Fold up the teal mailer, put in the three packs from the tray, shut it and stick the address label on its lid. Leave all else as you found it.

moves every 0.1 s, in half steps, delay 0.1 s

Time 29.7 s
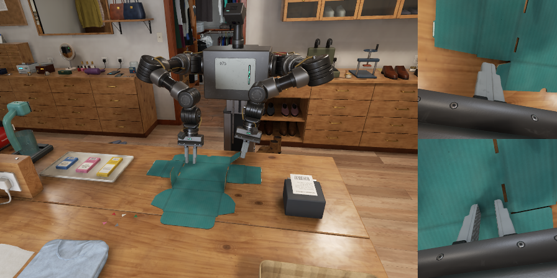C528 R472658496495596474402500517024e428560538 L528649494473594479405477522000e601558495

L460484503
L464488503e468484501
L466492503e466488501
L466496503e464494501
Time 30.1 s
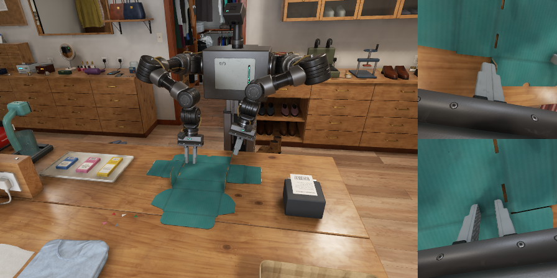C528 R472658496495596474402500517024e429560538 L521647495470593480406475523000e595556495

L466502503
L468506501
L470510501
L470514501
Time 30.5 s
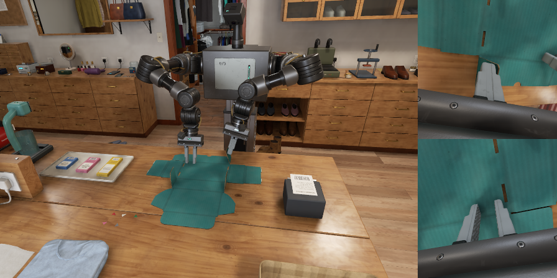C528 R472658496495596474402500517024e429560538 L515647496470593480406475523000e588556495

L472518502
L474522502
L478526502
L482528502
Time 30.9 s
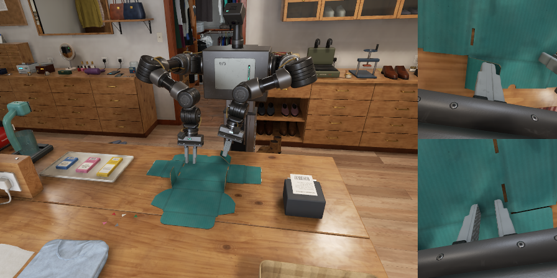C528 R472658496495596474402500517024e429560538 L509651497470593480406475523000e583560496

L486532500
L488530500
L494524500
hold
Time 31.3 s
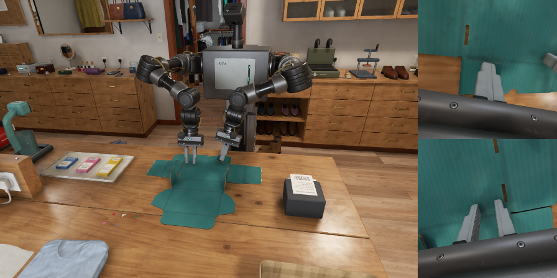C528 R472658496495596474402500517024e429560538 L507657497470593480406475523000e580564495

L502480498498498494500
R498512500502500500476 L506450498498498488500
R488492506 L504426496498496482500e468420517
R470472511 L504422496498494478524
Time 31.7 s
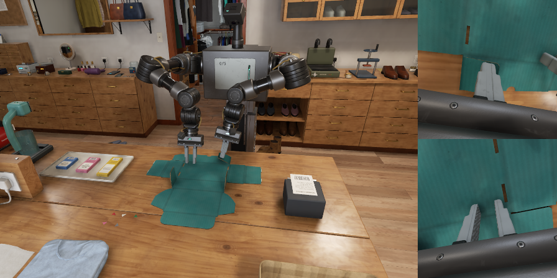C528 R472658497495597475402500517016e428560539 L508648497477595478404482522000e577556497

R442466523 L500444488496494480500
R421474535 L496472482496496484500
R411486541e421484555 L496490476498496486500
R413490537e423486559 L498494472498496486500
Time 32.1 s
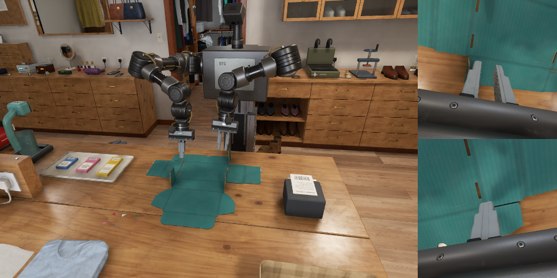C528 R457652503495597474402500517000e415555547 L508640494489596476402494519024e569548501

R427494531e439490551 L498496476498496490500
R446494525 L498496484498498492500
R472496516 L500498492
R490498506
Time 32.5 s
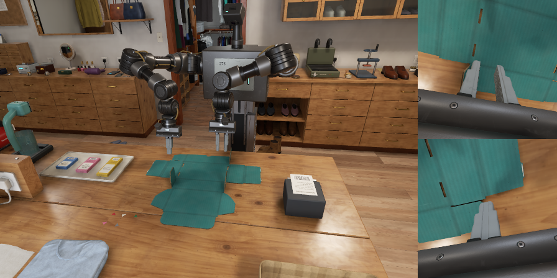C528 R446651508496597474402500517000e405554556 L507640490496597475402500517024e565547503

hold
hold
hold
R500512500 L498532502
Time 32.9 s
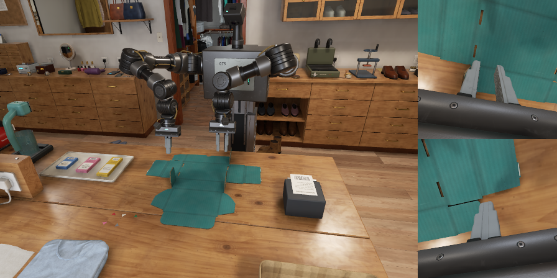C528 R446651508495597475402500517000e405554556 L508640490495597475402500517024e565547503

R498522498500498500500 L496566502500498500500
R498530498 L496586502
R498530496 L498582500
R498528498 L498564500
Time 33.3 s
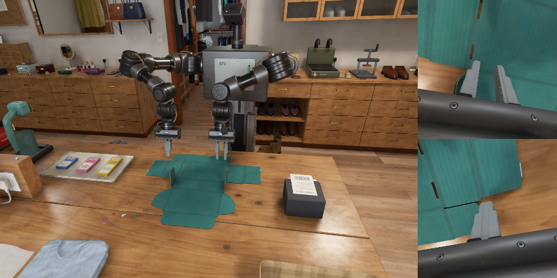C528 R445656507496597475401500517000e405558555 L507654490496597475401500516024e562558501

R502522500 L500544502
R514512500 L500520502
R522506496 L502516502500500500500
R522502494
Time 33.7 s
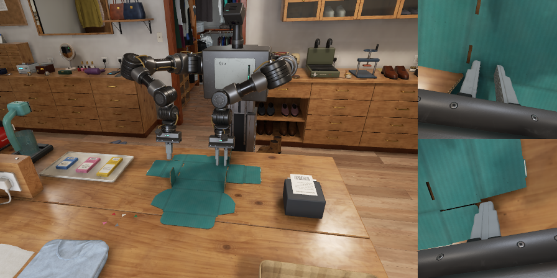C528 R447659508495597474401499517000e407560553 L507658490496596473401500516024e562561501

R516500494
R512492496
R512486496
R512476496
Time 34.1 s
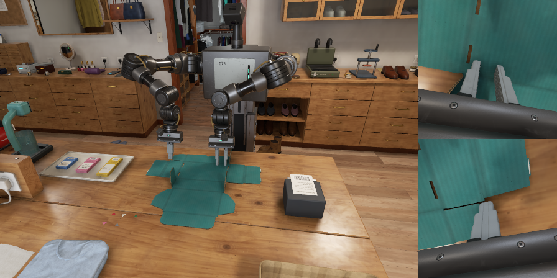C528 R447658508494597475401499517000e407559553 L507658490496596473401500516024e562561501

R516472494
R518468494
R516474494
R496492496
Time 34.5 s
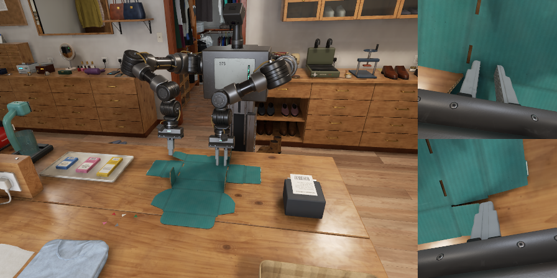C528 R449652507494597475401499517000e408556553 L507658490496596473401500516024e562561501

R476512500e476504520
R474532502e480518514
R488540500e492524502
R506532498e504520492
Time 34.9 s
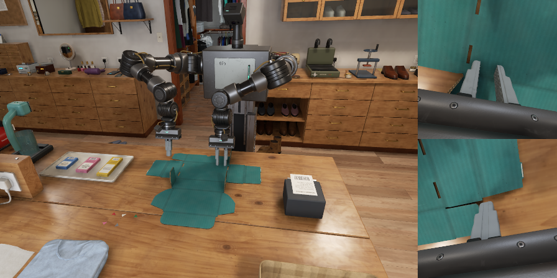C528 R445657508496597475401500517000e405558555 L507658490496596473401500516024e562561501

R514512496 L500516502
R514494496
R510484496498500498500
R516476494498496486500
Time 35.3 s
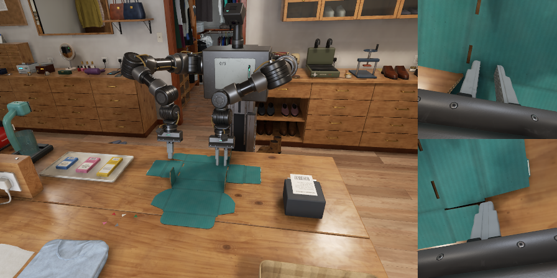C528 R447657507495597474401500517000e407558553 L507658490496596473401500516024e561561501

R522470494496492474500
R530470493495490466500 L500516502
R534474493495490466500
R538478491496492476500
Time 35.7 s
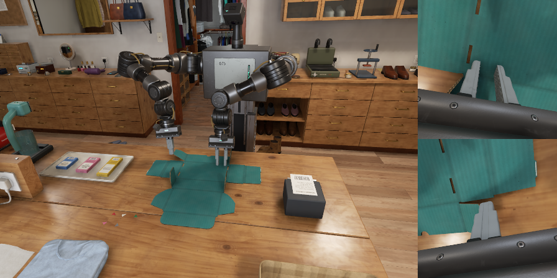C528 R451650507515595471402519511000e398558562 L507658490496596473401500516024e562561501

R540482491498496486500
R536484491500498494500
R534486493
R532492493
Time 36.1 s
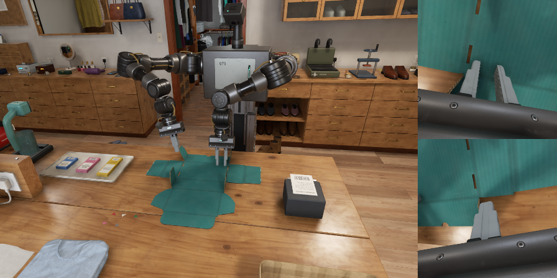C528 R459647505522593471404525509000e400558561 L507658490496596473401500516024e562561501

R532496493
R532502493e522492478
R532506493
R530510493
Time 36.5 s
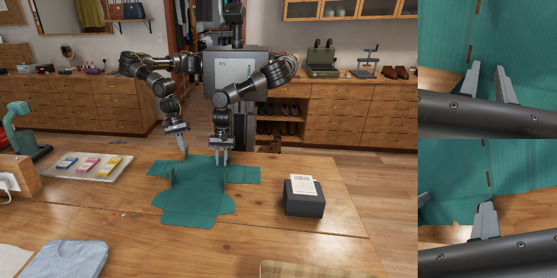C528 R465647504522593471404525509000e404557556 L507658490496596473401500516024e562561501

R528514494
R524518494
R522522494
R520526494
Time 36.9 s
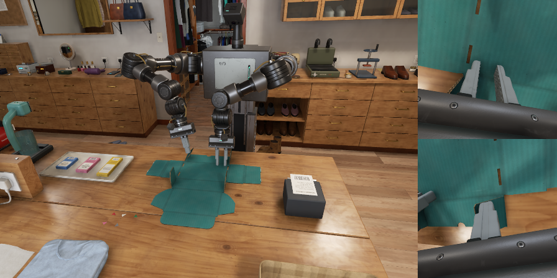C528 R471650503522593471404525509000e408559552 L507658490496596473401500516024e562561501

R518528494
R514530496
R510532496
R506526498
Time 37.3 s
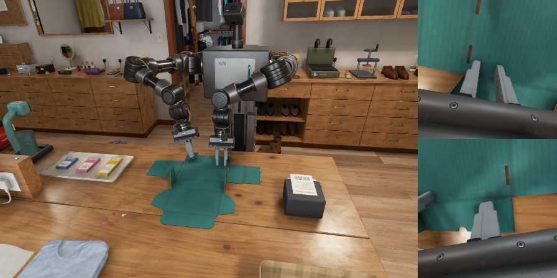C528 R474656503522593471404525509000e410563549 L507658490496596473401500516024e562561501

R500512498
R496480500500502506500
R494450500502504512500 L500512500
R494426498504504518500 L502492498
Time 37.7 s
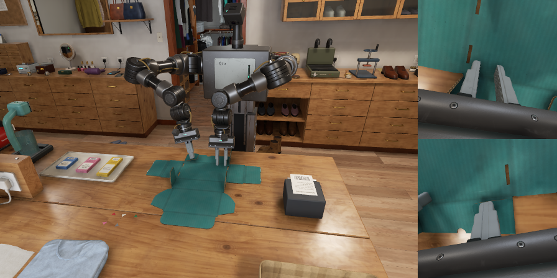C528 R473652503518594471403521510000e412560549 L507658490496596474401500516024e562561501

R494422506506506522500e544414487 L502470490502500500540e504472502
R495436536504506524500e544420491 L502460474500500500540
R493460572504506524500e538436495 L505466458500500500540
R484488590504504518500 L511482444500500500540
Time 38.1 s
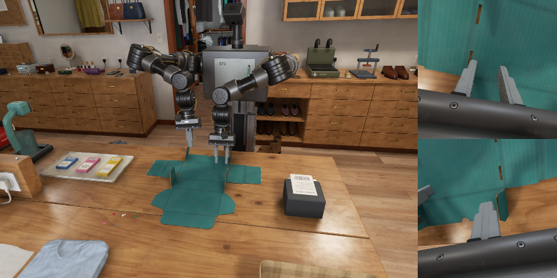C528 R472640510502596473401506515000e420545547 L507652485496597474401500516048e563556501

R477512584502504512500 L513492434500500500540
R473544560502502506500 L515500432500500500540
R477568534 L515504436500500500540
R484572514 L513504446500500500529
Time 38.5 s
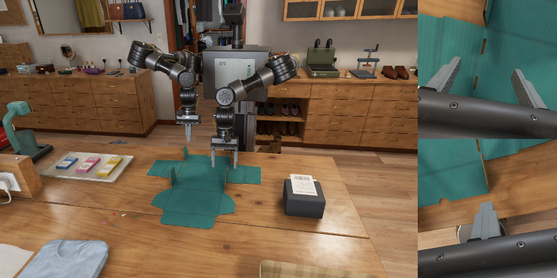C528 R468647522496597474401500516000e419548546 L510651472496597475401500516095e566557500

R490560504 L511502458
R496534500 L506500478
hold
hold
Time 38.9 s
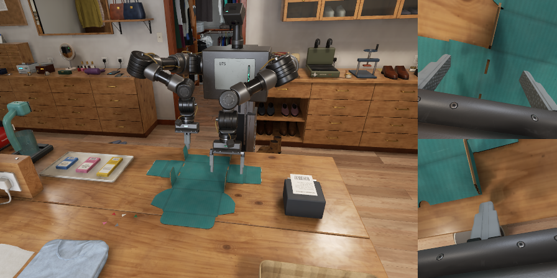C528 R467655523496597474401500516000e418556545 L511652467496597475401500517110e567558499

R500500502 L500500500
hold
hold
R502500494 L502522500
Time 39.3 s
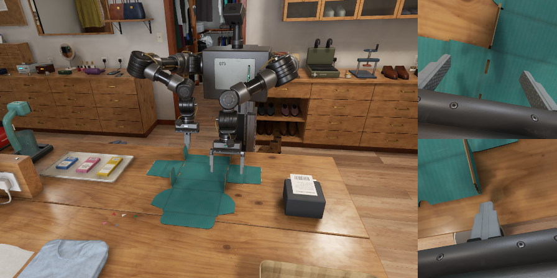C528 R466655523496597474401500516000e418556545 L511652467496597475401500516110e567558500

R502500488500502500500 L504544500
R504500486 L504556500
R502500486 L500550498
R500500484 L500538498
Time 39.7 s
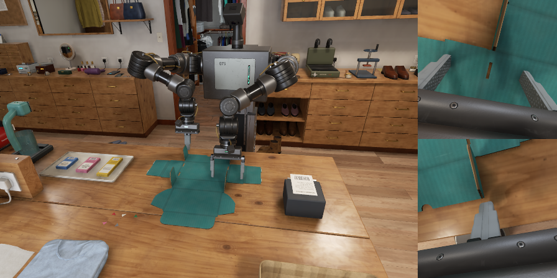C528 R467654521496597474401500517000e418556545 L512658467496596474401500516109e566563499

R496502480e506494498
R496496476
R496484476
R496476476500500500500
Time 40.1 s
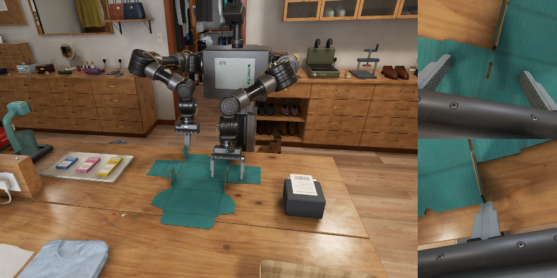C528 R467653519496597475401500517000e419554545 L512658467496596473401500516109e566563499

R494474472 L502538500502502500500
R493476466
R493478460
R493480456 L500538500
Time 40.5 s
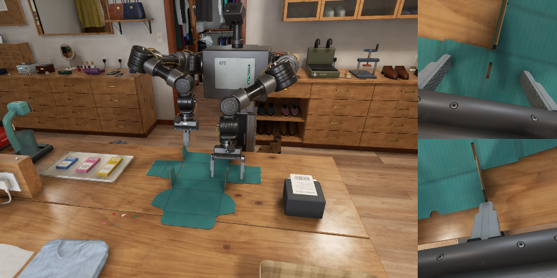C528 R466647515496597475401500517000e419550546 L512658467495596472401500515109e567563499

R493484454
R491490450
R491496448
R489504448
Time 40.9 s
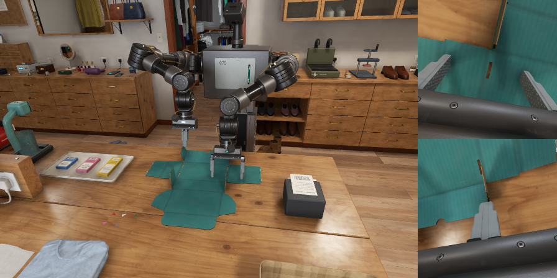C528 R465643508496597474401500517000e419548546 L512658467496596472401500515109e566563499

R489508448
R491514454
R493518458
R493522460
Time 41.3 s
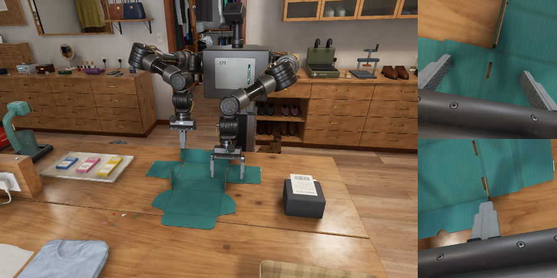C528 R464641501495596474401500517000e420548545 L512658467496596472401500515109e566563499

R491524458 L502538500504504498500
R491524460 L502538500492504500500
R491524464 L502536500480504502500
R492522476 L502536500474504504500e506510498
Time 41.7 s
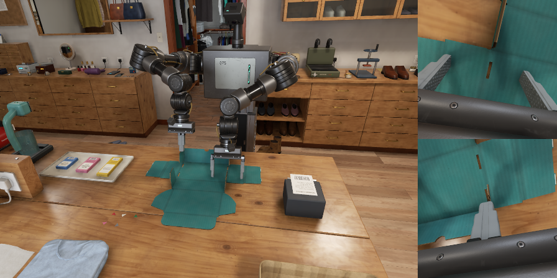C528 R463642494495596474402500517000e422549544 L512658467494593464401500515109e567563499

R494516482 L502536500474504504500
R493492468500500500500e510488498 L502536500486504502500
R489470438496500502500e518476496
R488470408494500502500e528486488
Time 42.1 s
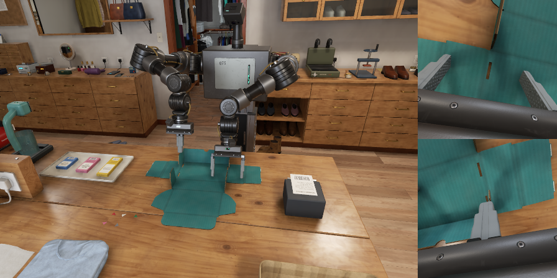C528 R462640490495596474402500517000e423549544 L512658467493589455401500516110e567562499

R484480394494500500500e538502479
R482498384494500500500
R480504382
R482510382496500502500
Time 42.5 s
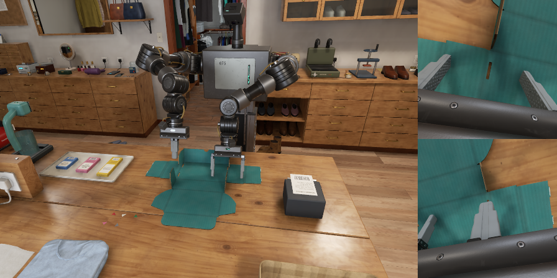C528 R458636467495595470402500517000e434550538 L512658467493589455401500516110e567561499

R482516388
R487544414
R491570444496500500500
R495582470
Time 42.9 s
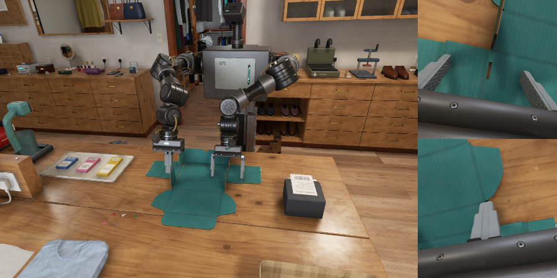C528 R455644450495595468402500517000e449562531 L512658467493589455401500516110e567561499

R494570484
R498546492
hold
hold
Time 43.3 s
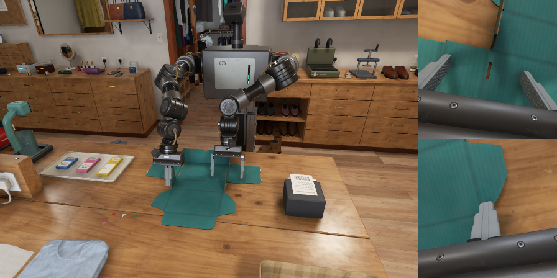C528 R454653448494594467402500517000e451569530 L512658467493589455401500516110e567561499

R500504496
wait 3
R498506492
R498508490
hold
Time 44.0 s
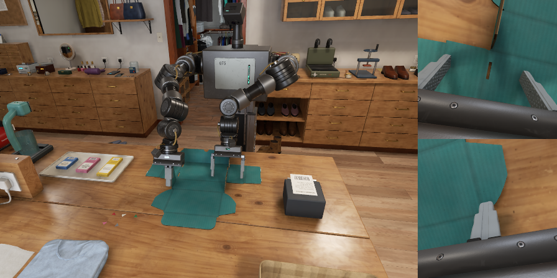C528 R454653448494594467402500517000e452570530 L512658467493589455401500516110e567561499

hold
hold
R500462496502498500500
R502424500
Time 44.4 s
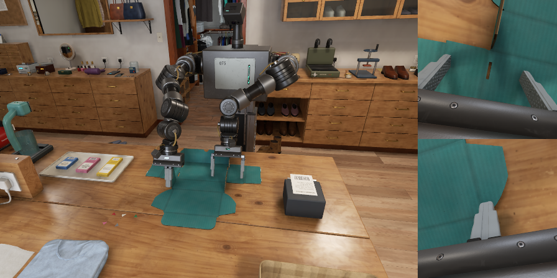C528 R454653448494594467402500517000e452569530 L512658467493589455401500516110e567561499

R506416520502498500500
R509444546504498500500
R509470574e415450531
R512490594504500498500
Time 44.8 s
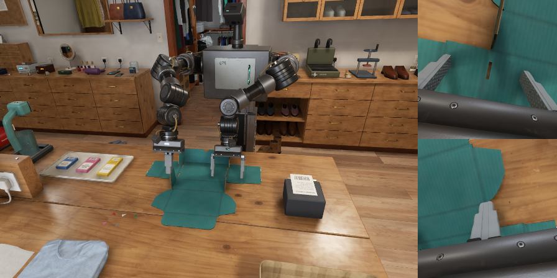C528 R456638454495595468401500516000e441555534 L512658467493589455401500516110e567562499

R514502604506500498500
R514504606
R514504604506500500500
R516504604508500498500
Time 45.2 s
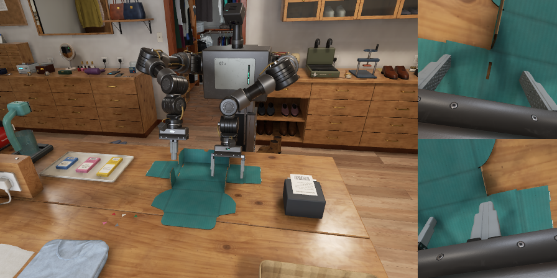C528 R459636476495595470401500516000e425551542 L512658467493589455401500516110e567562499

R514510602508500498500
R512518596e468494521
R509534564506500500500
R506544528
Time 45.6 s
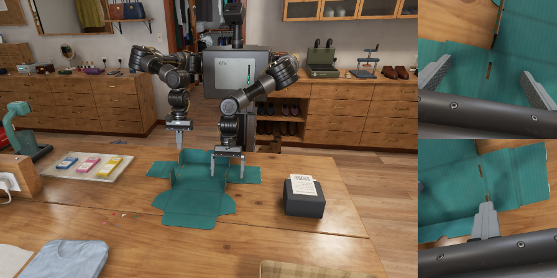C528 R462638496496596473401500516000e419550546 L512658467493589455401500516110e567562499

R500538498 L500538500504500500500
R498522484 L500536498514500498500
R496516474 L498536498512498498500
R495518468
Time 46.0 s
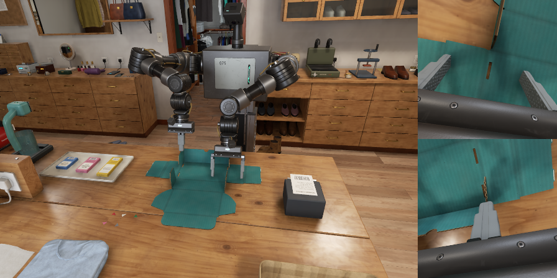C528 R463642498495597474401499516000e419552545 L512658467494592460401500516110e567562499

R495518464 L498536498500498500500
R495518466 L500536498496498500500
R494516476 L500534498488498502500
L500534498480498502500
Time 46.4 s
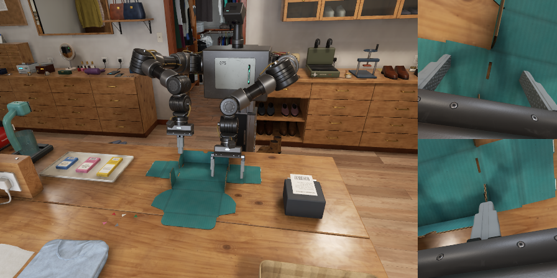C528 R462643493496597475401500516000e421554544 L512658467493590457401500516110e567562499

L500534498486498502500
hold
R496514490 L500536498500500500500
hold
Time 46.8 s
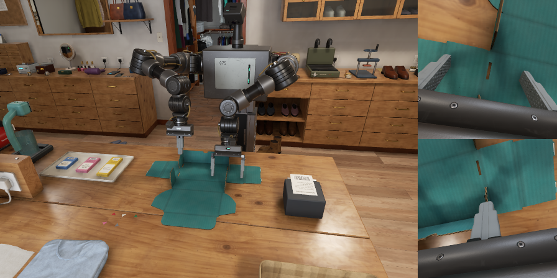C528 R462643492496597475401500516000e421554544 L512657467492586450401500516110e566562499

R496512490500500500500
R494498478498500500500
R491472454496500500500
R487460424494500500500
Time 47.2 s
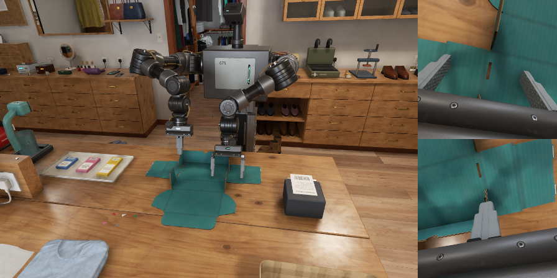C528 R461641489496596473401500516000e421552544 L512657467492586450401500516110e567562499

R486470400494500500500
R484492384496500502500
R482506380496500502500
R484510380
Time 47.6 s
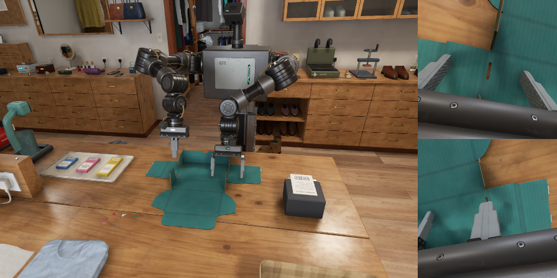C528 R458637468495595470401500515000e431553538 L512657467492586450401500516110e567562499

R482512382496500500500
R486528398
R489558426
R493578454
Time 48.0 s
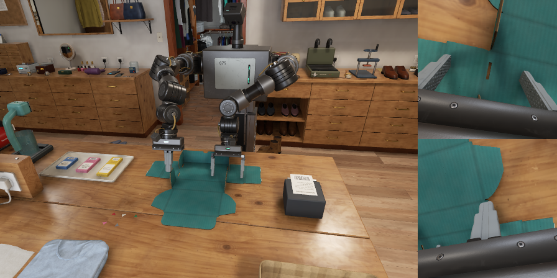C528 R455642449495595469401500516000e450563530 L512657467492586450401500516110e566562499

R494580474498500502500
R496564486
R498536492
hold
